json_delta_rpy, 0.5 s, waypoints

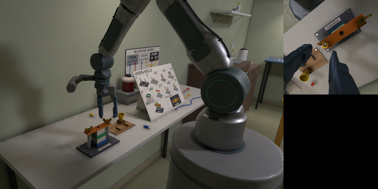R 518 160 124, -1 0 -100, 60 80 0, 48. Base. Camera -284 595 542, 73 -60 -33, -62 -78 5

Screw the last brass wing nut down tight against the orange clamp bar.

{"arm": {"position": {"x": -7.5, "y": -20.0, "z": 0.1}, "rotation": {"roll": -0.1, "pitch": -0.2, "yaw": -2.0}, "grip": 0.40}, "base": {"forward": 0.0, "left": 0.1, "turn_left": 0.0}}
